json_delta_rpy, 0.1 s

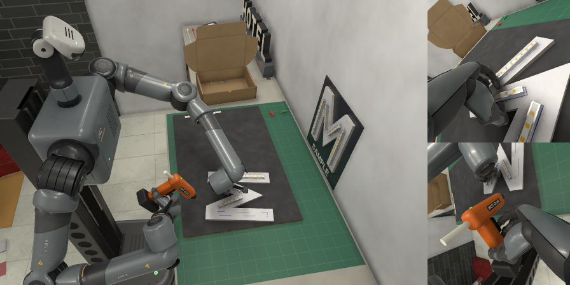R 286 -150 215, -49 86 -16, 57 17 -81, 39, tips 17 19 124, 27 85 125, 6 64 126, -14 66 121. L 530 6 21, 2 8 -100, -23 -97 -8, 17, tips 17 -21 107, 26 -66 109, 6 -44 74, -13 -40 66. Base. Camera 443 -714 1057, 3 68 -73, 100 -5 -1

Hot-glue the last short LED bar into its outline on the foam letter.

{"right": {"grip": 0.24}, "left": {"position": {"x": -1.6, "y": 7.3, "z": 8.7}, "rotation": {"roll": 0.0, "pitch": 0.0, "yaw": 0.5}, "thumb": {"thumb_x": 0.1, "thumb_y": -2.1, "thumb_z": -0.4}}}
